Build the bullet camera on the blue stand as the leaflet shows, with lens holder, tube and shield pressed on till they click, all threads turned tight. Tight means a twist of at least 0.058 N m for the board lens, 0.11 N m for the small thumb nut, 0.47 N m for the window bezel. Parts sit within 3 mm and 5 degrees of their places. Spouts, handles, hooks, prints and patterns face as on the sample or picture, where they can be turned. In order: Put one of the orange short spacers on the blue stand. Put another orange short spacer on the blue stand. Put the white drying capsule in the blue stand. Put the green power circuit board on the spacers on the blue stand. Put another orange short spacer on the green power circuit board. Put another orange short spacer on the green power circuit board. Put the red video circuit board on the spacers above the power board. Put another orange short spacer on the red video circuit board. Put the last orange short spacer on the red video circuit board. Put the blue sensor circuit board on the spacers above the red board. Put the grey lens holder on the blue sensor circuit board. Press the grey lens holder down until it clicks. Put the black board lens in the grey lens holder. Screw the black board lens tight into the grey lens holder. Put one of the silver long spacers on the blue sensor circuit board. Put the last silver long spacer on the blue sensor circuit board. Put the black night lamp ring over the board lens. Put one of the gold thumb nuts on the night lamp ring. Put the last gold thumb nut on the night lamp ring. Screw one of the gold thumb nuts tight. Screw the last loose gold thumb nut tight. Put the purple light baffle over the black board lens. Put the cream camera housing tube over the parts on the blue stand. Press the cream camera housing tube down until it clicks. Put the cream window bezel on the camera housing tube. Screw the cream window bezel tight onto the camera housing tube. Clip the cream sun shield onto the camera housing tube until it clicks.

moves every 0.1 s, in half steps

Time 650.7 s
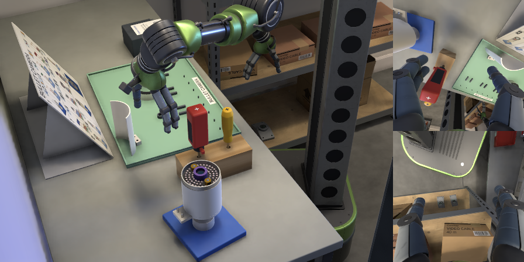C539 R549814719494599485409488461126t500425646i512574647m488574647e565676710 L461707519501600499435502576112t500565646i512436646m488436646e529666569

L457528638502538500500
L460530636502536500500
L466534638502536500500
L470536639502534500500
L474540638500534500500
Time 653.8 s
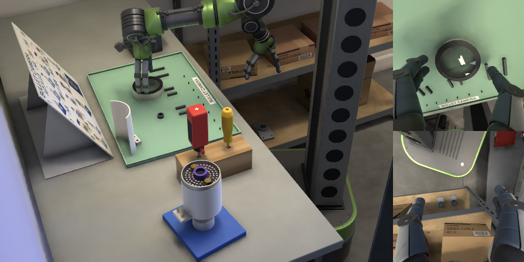C539 R549814719494599485409488461126t500425646i512574647m488574647e565676710 L446748617500600499510501599112t500565646i512436646m488436646e529673602

L502512499
L505526497
L505532497
L505530497
L502524499
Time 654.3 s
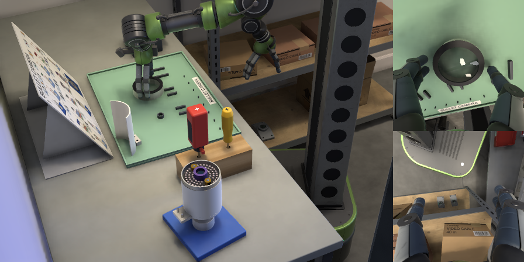C539 R549814719494599485409488461126t500425646i512574647m488574647e565676710 L447753616500600499510501599112t500565646i512436646m488436646e528672602

L502522500
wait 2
L502502500
hold
Lt500495500i500505500m500506500
hold
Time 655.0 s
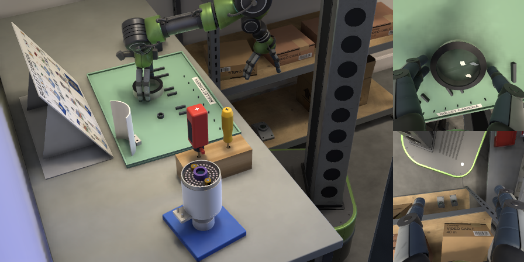C539 R549814719494599485409488461126t500425646i512574647m488574647e565676710 L447755616500600499510501599111t500565645i512437646m488437646e527672602

Li500505500m500506500
Lt500494500i500506500m500506500
Lt500494500i500506500m500506500
Lt500494500i500506500m500506500
Lt500494500i500506500m500506500
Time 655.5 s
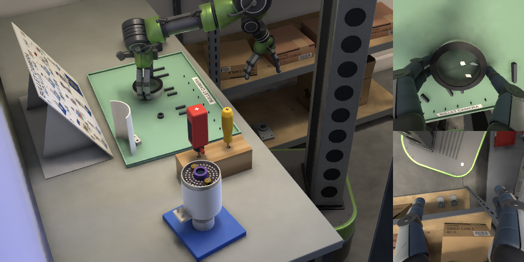C539 R549814719494599485409488461126t500425646i512574647m488574647e565676710 L447755616500600499510501599094t500557645i512446646m488446646e527672602

Lt500494500i500501500m500501500
Lt500496501i500502501m500503501
Lt500493501i500505501m500506501
Lt500491501i500508501m500509501
hold
Li500508500
hold
Li500507500
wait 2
L502486499
L502476499
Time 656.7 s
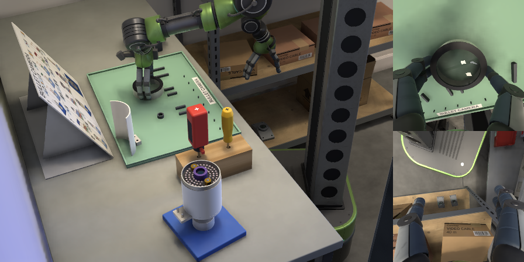C539 R549814719494599485409488461126t500425646i512574647m488574647e565676710 L447754616500600499510501599091t500555645i512447647m488447647e527672602

L502476500
hold
L502490500
hold
hold
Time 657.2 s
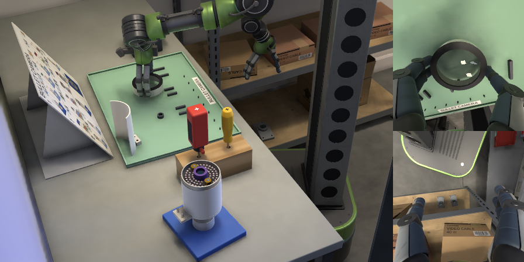C539 R549814719494599485409488461126t500425646i512574647m488574647e565676710 L447752616500600499510501599091t500555645i512447647m488447647e528672602

hold
L500482484500494498500
L498462467500486498500
L496438439499478498500
L494420421499470498500
L494410404497464497500
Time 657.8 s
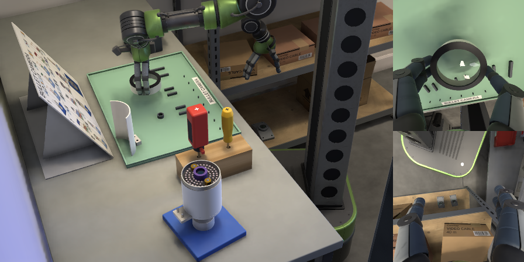C539 R549814719494599485409488461126t500425646i512574647m488574647e565676710 L446744609501600499500501600091t500555645i512447647m488447647e530673600

L494406396496460499500
L495408390494458499500
L495412388494454501500
L496414384492452500500
L497418382492450500500
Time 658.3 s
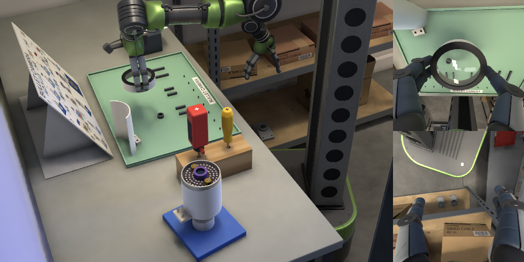C539 R549814719494599485409488461126t500425646i512574647m488574647e565676710 L444726586502600496470504595091t500556645i512447647m488447647e532673595

L500422379492448500500
L504428378493446503500
L509432375493444503500
L511436373495442503500
L516440370495442503500
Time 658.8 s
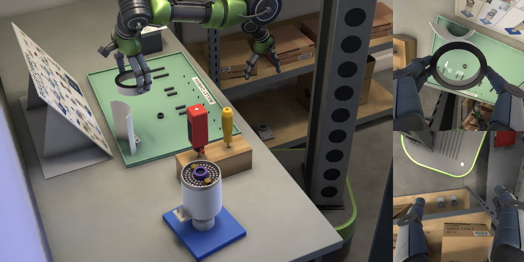C539 R549814719494599485409488461126t500425646i512574647m488574647e565676710 L445712561504600493437508577091t500556645i512447647m488447647e530672589

L520446369495440503500
L525452368495440505500
L529456367497438505500
L537462367499438504500
L544468366499438504500
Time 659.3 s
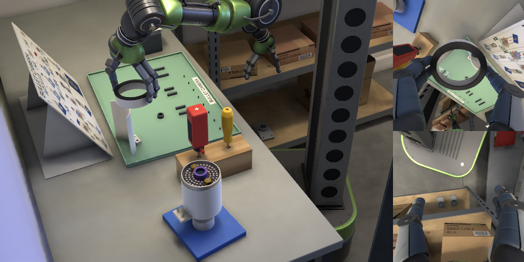C539 R549814719494599485409488461126t500425646i512574647m488574647e565676710 L449703534504600493410507544091t500556645i512447647m488447647e529670581

L551474368499438504500
L557480372499438504500
L563486373499438506500
L568492376499438504500
L577500380501438504500
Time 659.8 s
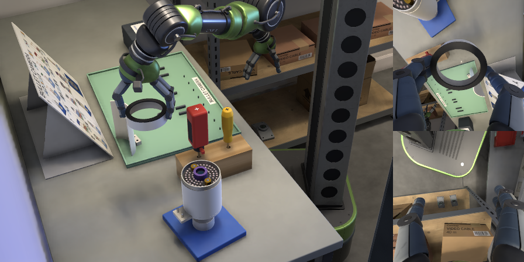C539 R549814719494599485409488461126t500425646i512574647m488574647e565676710 L460700507504600495400504502091t500555645i512447647m488447647e530668572

L583502384501440504500
L590510389501442504500
L594516395501444504500
L598522404503446503500
L596524416503450503500
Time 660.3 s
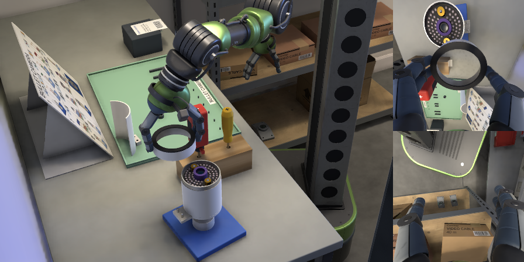C539 R549814719494599485409488461126t500425646i512574647m488574647e565676710 L478703485502600499408501462091t500555645i512447647m488447647e535666565

L583522433501458502500
L564518453501468502500
L541510475
L521502490500490500500
hold
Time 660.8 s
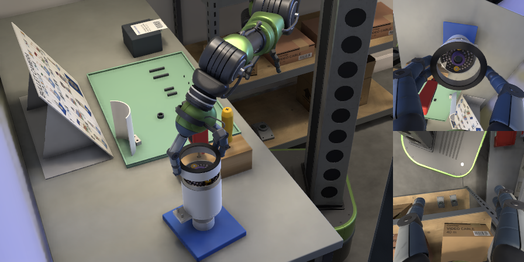C539 R549814719494599485409488461126t500425646i512574647m488574647e565676710 L490707475501600501418501443091t500555645i512447647m488447647e539666562

hold
L501496502498500500500
hold
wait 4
L503494505
hold
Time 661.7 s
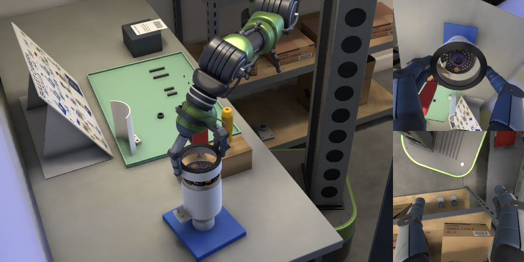C539 R549814719494599485409488461126t500425646i512574647m488574647e565676710 L490707475501600500418501442091t500555645i512447647m488447647e539666563

hold
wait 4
L503508503
L504520501
L504526501
L504524501
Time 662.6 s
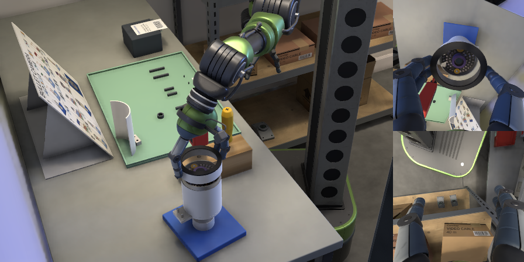C539 R549814719494599485409488461126t500425646i512574647m488574647e565676710 L490709475501600500418501442091t500555645i512447647m488447647e539666563

L504518501
L504514501
L503512503
L503510503
hold
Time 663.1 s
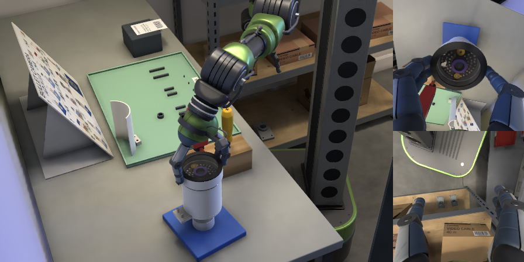C539 R549814719494599485409488461126t500425646i512574647m488574647e565676710 L490713475501600500418501442091t500556645i512447647m488447647e539666563

L501500502
hold
hold
L501498502500542500500
L501500502500586500500
L501500502500620500500
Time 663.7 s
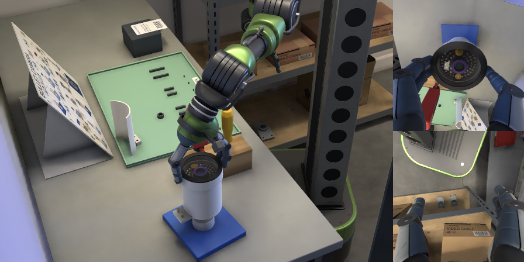C539 R549814719494599485409488461126t500425646i512574647m488574647e565676710 L490714475502600500409502458091t500556645i512447647m488448647e539665561

L501498502500632500500
L502498500500636502500
L502498500500638502500
L502498500501638502500
L500500500502630500500t500493501i500505500m500505500
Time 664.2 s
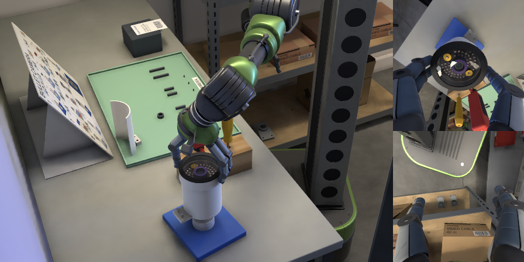C539 R549814719494599485409488461126t500425646i512574647m488574647e565676710 L490714475501600498412502548091t500556645i512448647m488448647e536656548

L500498502502594500500t500498500i500502500m500502500
L500498502502554500500t500501500i500499500m500499500
Lt500502500i500498500m500498500
L501498502t500503500i500497500m500497500
Lt500504500i500496500m500497500
